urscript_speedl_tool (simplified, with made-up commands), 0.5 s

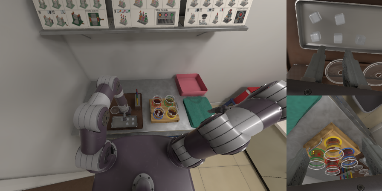R 456 624 265, -32 93 17, -49 -1 -87, 94. L -150 822 371, 1 100 2, -100 1 7, 32. Base. Camera 931, 0 81 59, 100 0 0

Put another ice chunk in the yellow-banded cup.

right: speedl(in_tool([-0.001, 0.000, 0.000, 0.00, 0.00, 0.00]), a=5)
right: rq_move(0)
left: speedl(in_tool([0.014, 0.113, 0.039, -0.01, 0.03, -0.20]), a=5)
left: rq_move(168)
set_base([0.000, 0.000, 0.000])
